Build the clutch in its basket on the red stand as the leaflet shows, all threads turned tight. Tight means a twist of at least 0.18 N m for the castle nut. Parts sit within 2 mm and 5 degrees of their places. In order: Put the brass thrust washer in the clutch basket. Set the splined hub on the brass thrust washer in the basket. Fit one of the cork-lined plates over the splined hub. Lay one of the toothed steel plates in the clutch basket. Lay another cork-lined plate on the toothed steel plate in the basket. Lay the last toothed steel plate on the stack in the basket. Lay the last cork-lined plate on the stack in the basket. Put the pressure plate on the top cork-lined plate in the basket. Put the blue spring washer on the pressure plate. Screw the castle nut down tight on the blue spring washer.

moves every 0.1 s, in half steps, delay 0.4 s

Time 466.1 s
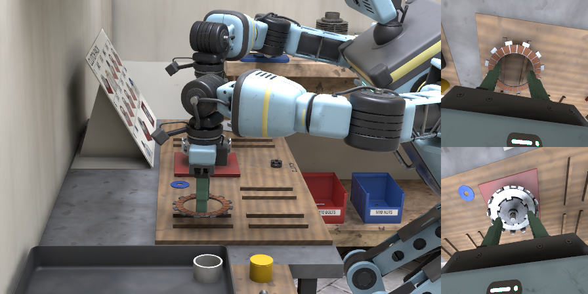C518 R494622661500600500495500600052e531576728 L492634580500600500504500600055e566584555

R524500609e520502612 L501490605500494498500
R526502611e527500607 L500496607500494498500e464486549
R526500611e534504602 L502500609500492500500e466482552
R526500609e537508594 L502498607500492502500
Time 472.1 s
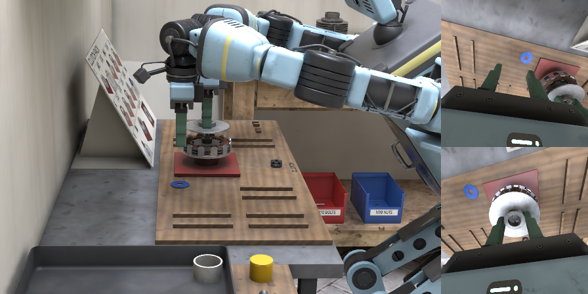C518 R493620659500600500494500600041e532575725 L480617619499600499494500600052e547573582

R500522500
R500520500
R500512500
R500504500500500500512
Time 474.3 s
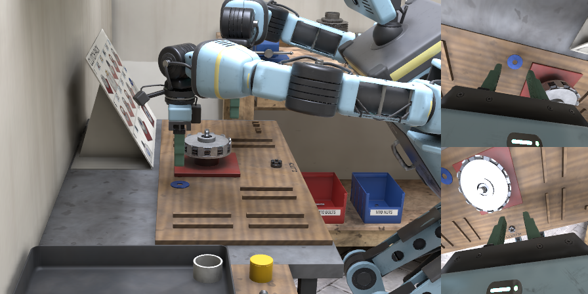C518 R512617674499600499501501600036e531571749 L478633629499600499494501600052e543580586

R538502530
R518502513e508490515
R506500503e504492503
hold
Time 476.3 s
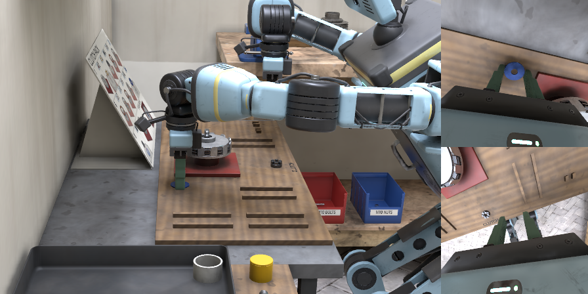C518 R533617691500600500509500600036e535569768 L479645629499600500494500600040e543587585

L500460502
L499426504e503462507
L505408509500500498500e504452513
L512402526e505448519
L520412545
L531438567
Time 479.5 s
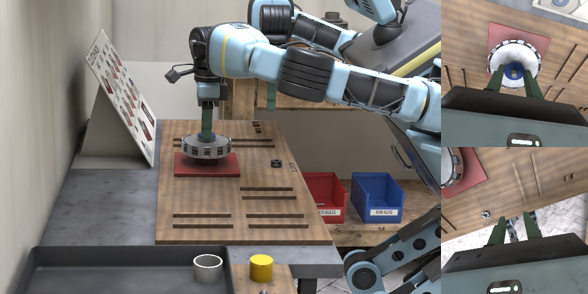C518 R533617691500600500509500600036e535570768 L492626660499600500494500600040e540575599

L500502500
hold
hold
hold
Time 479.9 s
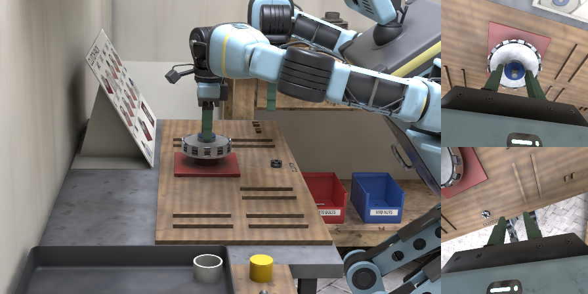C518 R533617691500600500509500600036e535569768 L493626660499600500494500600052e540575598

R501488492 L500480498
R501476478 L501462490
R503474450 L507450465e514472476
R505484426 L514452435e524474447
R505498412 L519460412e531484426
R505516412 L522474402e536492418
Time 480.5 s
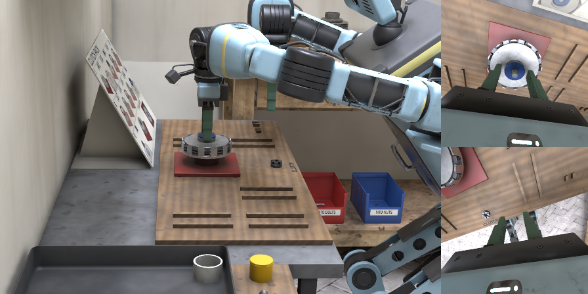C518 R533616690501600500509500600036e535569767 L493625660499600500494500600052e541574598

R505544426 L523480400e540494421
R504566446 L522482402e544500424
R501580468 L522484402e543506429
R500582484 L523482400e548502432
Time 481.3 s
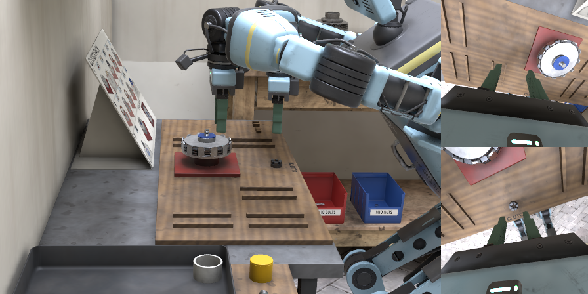C518 R535625664501600500509500600036e531571741 L501611626498600500494500600052e555570571

L505496477
L501498494
hold
hold
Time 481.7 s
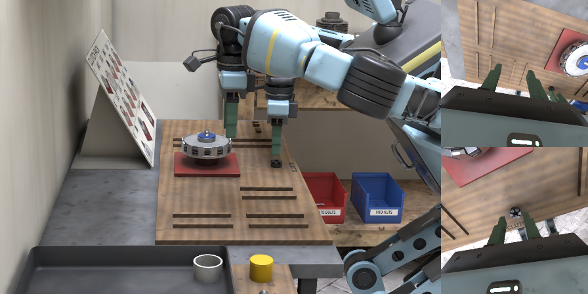C518 R535636663501600500509500600036e530577740 L505608606498600500494500600052e565571560

R502518502
R504534503
R502538502
R500532502
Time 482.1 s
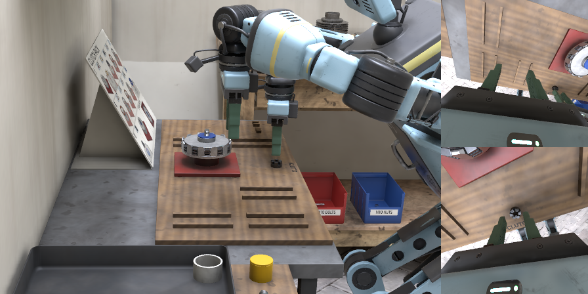C518 R535636663501600500509500600036e530577740 L506607603499600500494500600052e566572558

R502518500
hold
R500500500
R500500500500500502473
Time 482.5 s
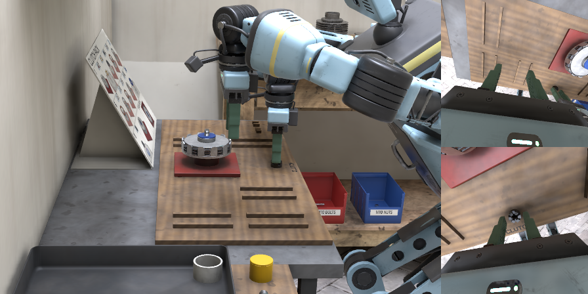C518 R535642663501600500509500600036e529580741 L506607603499600500494500600052e566572558

hold
R500500500500500500500
hold
hold
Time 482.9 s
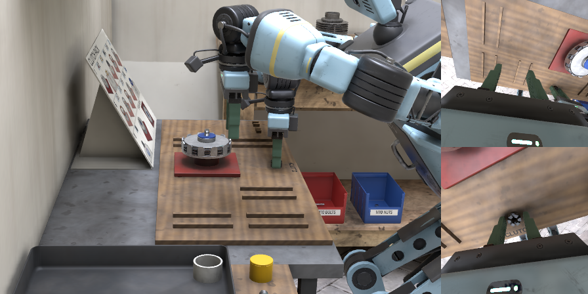C518 R535644663501600499508500600036e529581741 L506607603499600500494500600052e566571558

hold
R500482500
R500462500500496500500
R498444500500482500500
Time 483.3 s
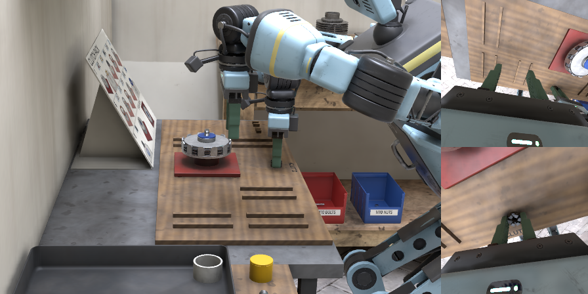C518 R535644663500600499508501600025e529581741 L506607603499600500494500600052e566572558

R496434499500470500500
R488430498500466500500e508466499
R480434499502466498500
R468440497502466498500
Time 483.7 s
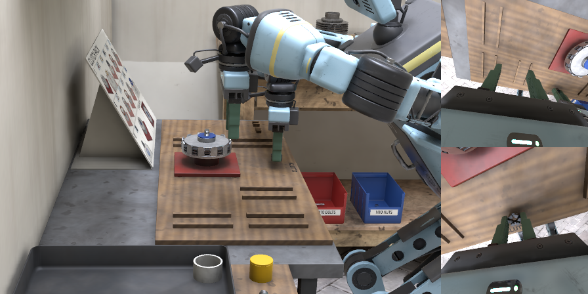C518 R535640663500600499507501600025e529579741 L506607603499600500494500600052e566572558

R456448496500468500500
R446462494500468500500
R438474495500466502500
R432486494500466502500
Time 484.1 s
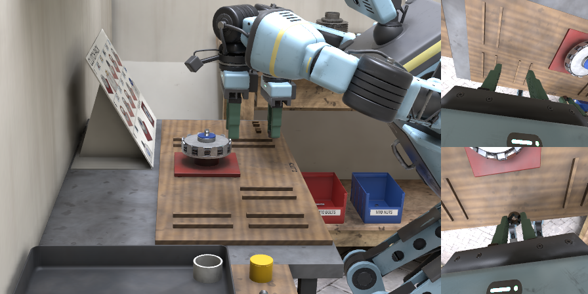C518 R532624663501600500480500598025e531573741 L506607603499600500494500600052e566571558

R430494494500466500500
R430500492500466500500
R430500492500466502500
R430502494500466502500
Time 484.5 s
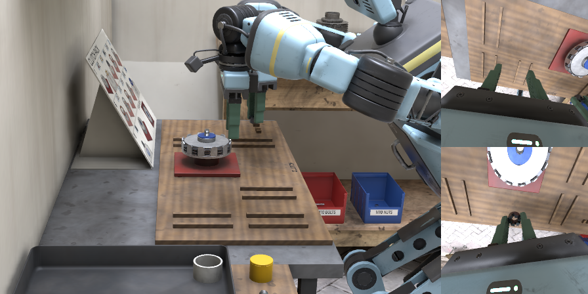C518 R520616662500600500456500590025e531572738 L506607603499600500494500600052e566571558

R432506494500468500500
R444514496500480500500
R462518496
R480512497
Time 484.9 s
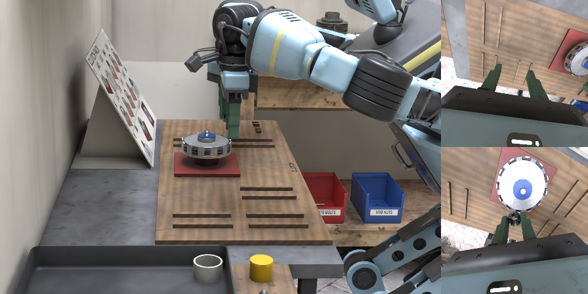C518 R504616660501600500435500576025e531574732 L506607603499600500494500600052e566571558

hold
hold
hold
R502504500
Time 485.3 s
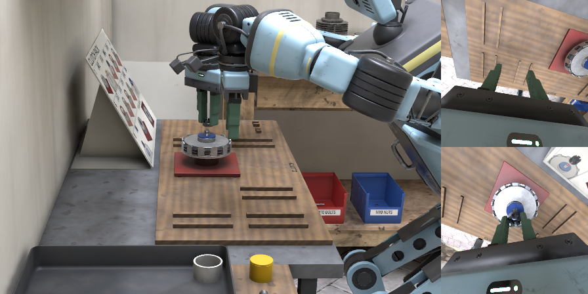C518 R494619659501600500427501568025e532577725 L506607603499600500494500600052e566571558

R502510500
R500514502498500502500
R500516502
R500514500
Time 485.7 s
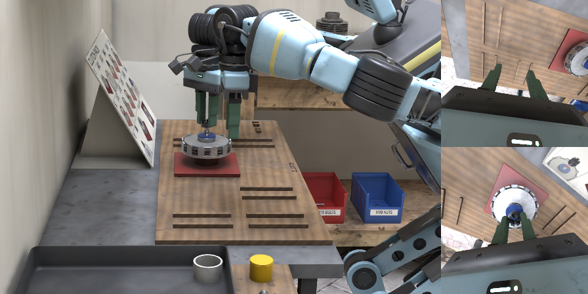C518 R493619659501600500427500568025e532577724 L506607603499600500494500600052e566571558

R500512498
R500508498
hold
hold
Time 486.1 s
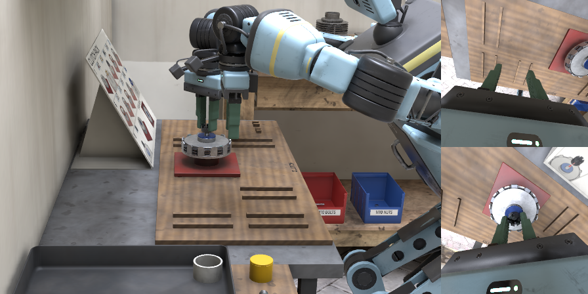C518 R494622659500600499427501568025e531578726 L506607603499600500494500600052e566571558

R500502500500544500500
R500502500500590498500
R500502500500608498500e502490500 Le500500500
R500502500500610500500
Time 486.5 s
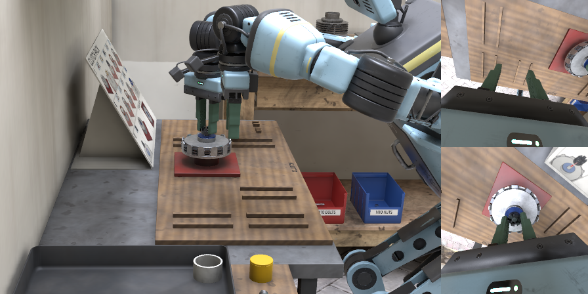C518 R494623659500600499427500568025e531579726 L506607603499600500494500600052e566571558

R500502500500610500500
R500502500500608500500
R500502500500608500500
R500502500500608498500
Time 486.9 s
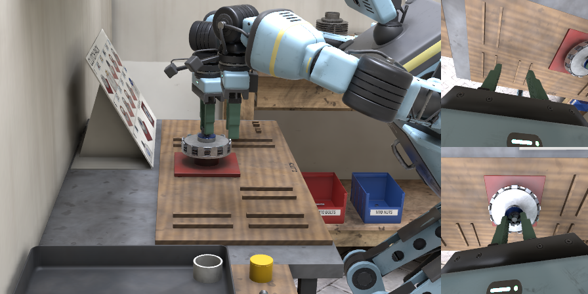C518 R494624659500600499481501598025e531578726 L506607603499600500494500600052e566571558

R500502500500610498500
R500502500500610500500
R500502500500610500500e502486498
R500502500500608500500
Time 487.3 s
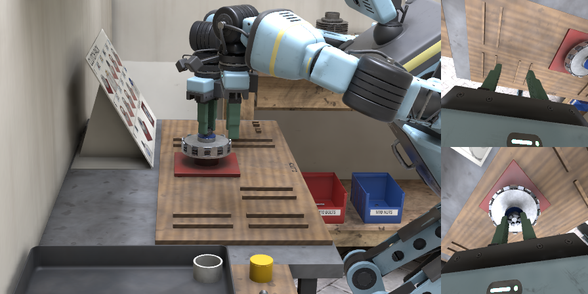C518 R494624659500600499558501581025e532577726 L506607603499600500494500600052e566571558

R500502500500610500500
R500502500500610498500 L500500500
R500502500500608498500
R500502500500608500500
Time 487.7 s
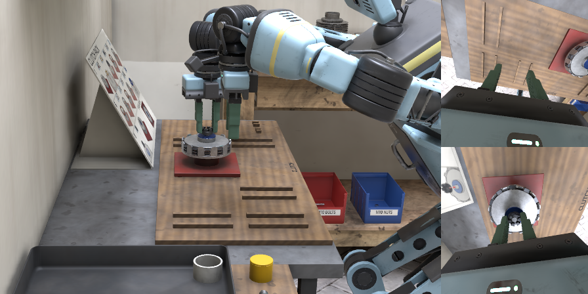C518 R494624659500600499599500513025e532575726 L506607603499600500494500600052e566572558

R500502500500608500500
R500500500500608498500
R500500500500610498500e507486497
R500500500500610500500
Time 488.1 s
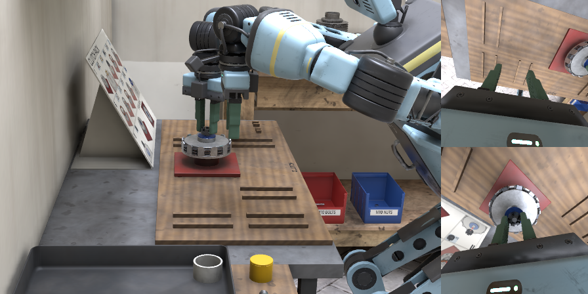C518 R494624659500600499578500437025e533573726 L506607603499600500494500600052e566572558

R500500500500610500500
R500500500498610500500
R500500500500608500500
R500500500500610498500
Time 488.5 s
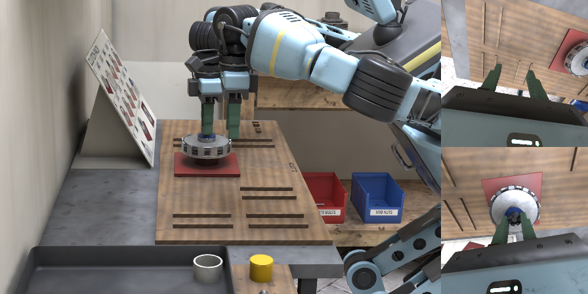C518 R494624659500600500508500400025e533571725 L506607603499600500494500600052e566572558

R500500500498610500500
R500500500500608500500
R500500500500608498500e509482493
R500500500500600498500
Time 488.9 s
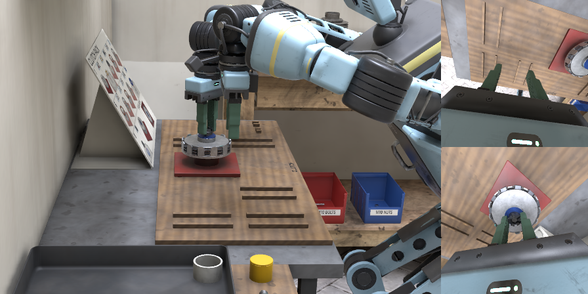C518 R494624659500600500432500426025e534569725 L506607603499600500494500600052e566572558

R500500500500564498500
R500500500500518500510
R500500500500460500508
R500500500500416500500
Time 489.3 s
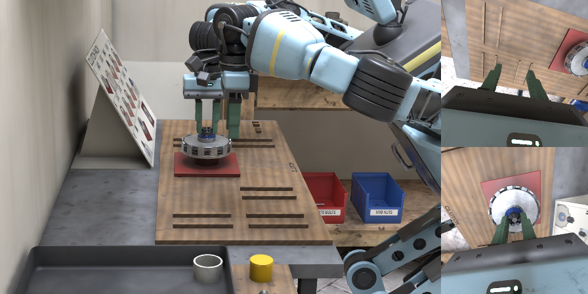C518 R494624659500600499400500498025e536566724 L506607603499600500494500600052e566572558

R500500500500396500500
R500500500500392500500
R500500500500392500500
R500502500500392500500
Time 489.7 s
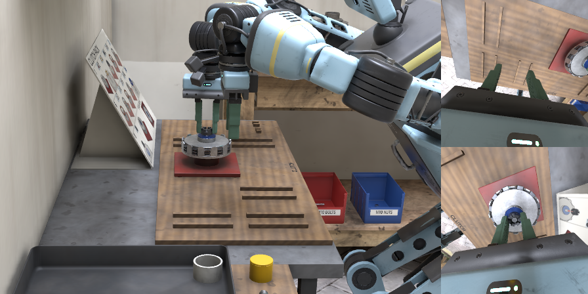C518 R494624659500600499400500495025e536565724 L506607603499600500494500600052e566572558

R500502500500392502500
R500500500500392502500
R500500500500394500500
R500500500500394500500
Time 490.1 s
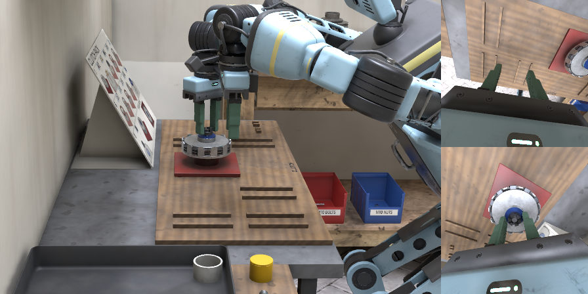C518 R494624659501600499435500424033e535568725 L506607603499600500494500600052e566572558

R500500500500392502500
R500500500500392502500
R500500500500394500500e500502500
R500500500500392500500
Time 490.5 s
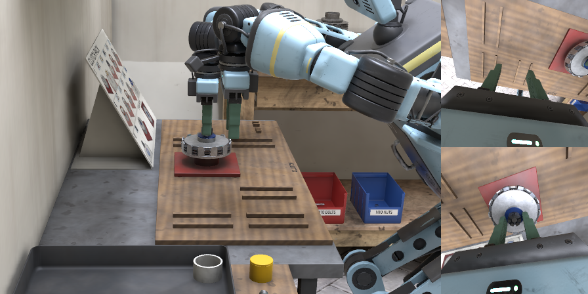C518 R494624659500600499509499400033e533571726 L506607603499600500494500600052e566572558

R500500500500392500500
R500502500500392500500
R500502500500392500500
R500500500500392502500
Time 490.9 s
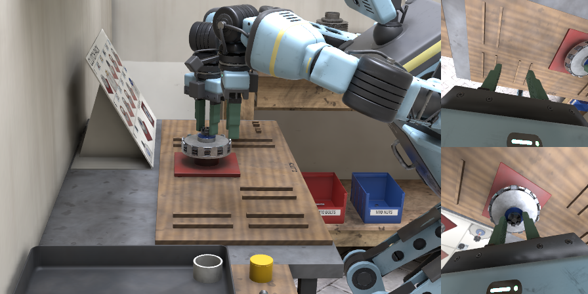C518 R494624659500600499578499437033e533573726 L506607603499600500494500600052e566572558

R500500500500392500500
R500500500500392500500
R500500498500392500500
R500500500500392500500
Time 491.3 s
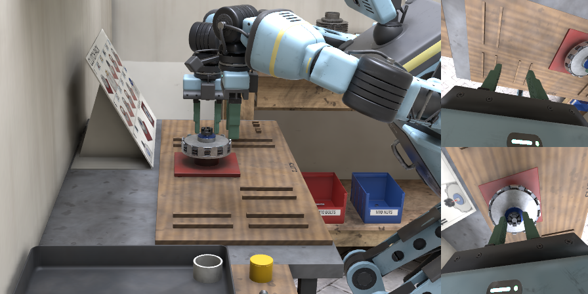C518 R494624659500600499599500513033e532575726 L506607603499600500494500600052e566572558

R500500500500392500500
R500500500500392500500
R500500500500392500500
R500500500500398500500
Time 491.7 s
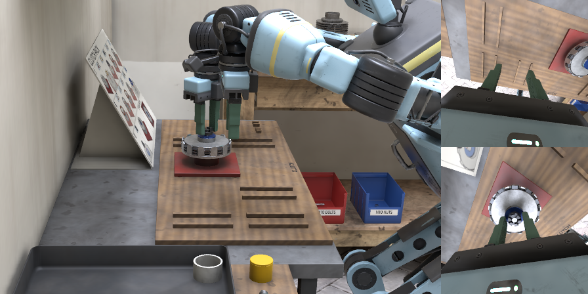C518 R494624659500600499560500580033e532577726 L506607603499600500494500600052e566572558

R500500500500436500500
R500500500500478500500
hold
hold
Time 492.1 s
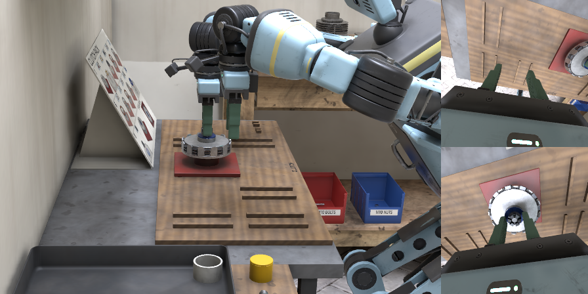C518 R494624659500600499484501599033e531579726 L506607603499600500494500600052e566572558

R500500500500500500476
hold
hold
hold
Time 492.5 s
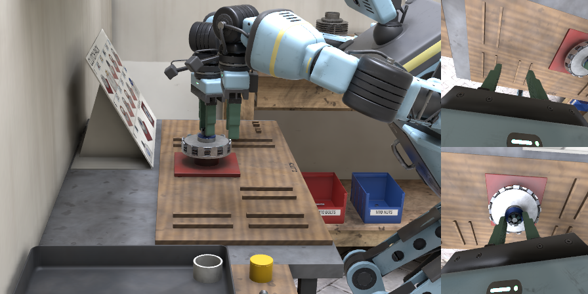C518 R494624659500600499466501594033e531579726 L506607603499600500494500600052e566572558

R500500500500524500500
R500500500500566500500e502490502 Le500500500
R500500500500598500500
R500500500500606500500
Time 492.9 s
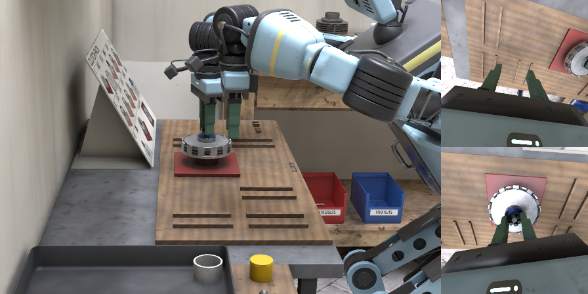C518 R494624659500600499465501594025e531579726 L506607603499600500494500600052e566572558

R500500500500608500500
R500500500500606500500
R500500500500608500500
R500500500500608500500
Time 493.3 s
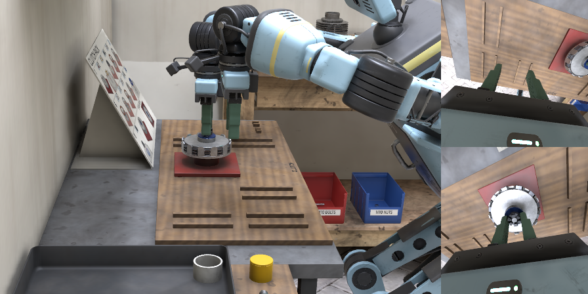C518 R494624659500600499518501598025e532578726 L506607603499600500494500600052e566571558

R500500500500608500500
R500500500500608498500e504488499
R500500500500608498500
R500500500500608500500
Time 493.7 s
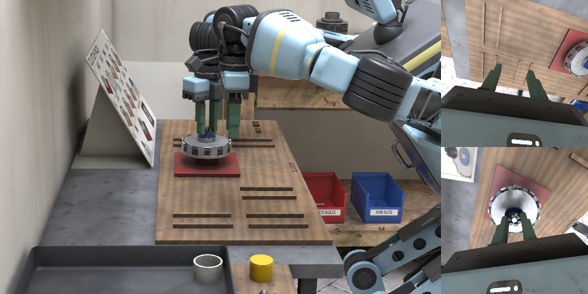C518 R494624659500600499577500564025e532577726 L506607603499600500494500600052e566572558

R500500500500608500500
R500500500500608498500
R500500500500606498500
R500500500500608500500
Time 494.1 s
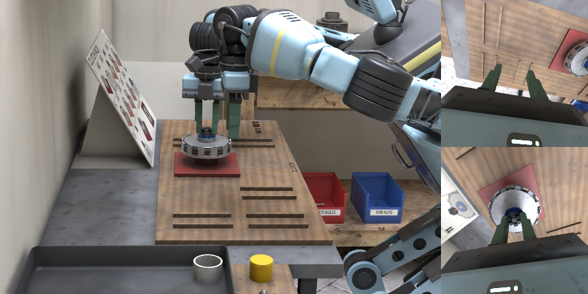C518 R494624659500600499598500479025e532575726 L506607603499600500494500600052e566572558

R500500500500608500500e504488499
R500500500500608500500
R500500500500608500500
R500500500498608500500
